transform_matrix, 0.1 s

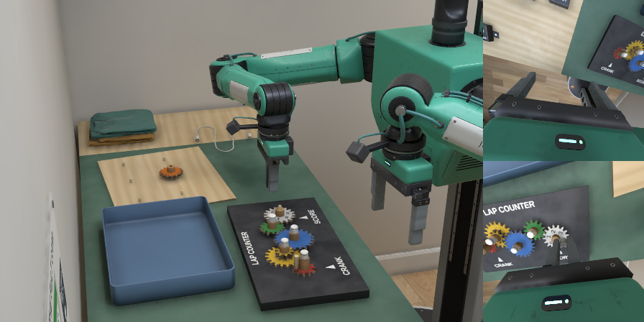R 455 -45 906, 2 0 -100, -13 -99 0, 15. L 419 426 1058, 0 0 -100, 0 -100 0, 110. Base. Camera 982 1292 1630, -29 -86 -42, -95 33 -1
right matrix: 0.992 -0.128 0.020 0.455 -0.128 -0.992 0.000 -0.045 0.020 -0.002 -1.000 0.906; gripper: 0.015
left matrix: 1.000 0.000 -0.003 0.419 0.000 -1.000 -0.002 0.426 -0.003 0.002 -1.000 1.058; gripper: 0.110
base: 0.000 0.000 0.000

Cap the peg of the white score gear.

right matrix: 0.993 -0.120 0.019 0.447 -0.120 -0.993 -0.001 -0.023 0.019 -0.001 -1.000 0.895; gripper: 0.000
left matrix: 1.000 0.000 -0.001 0.419 0.000 -1.000 -0.001 0.426 -0.001 0.001 -1.000 1.058
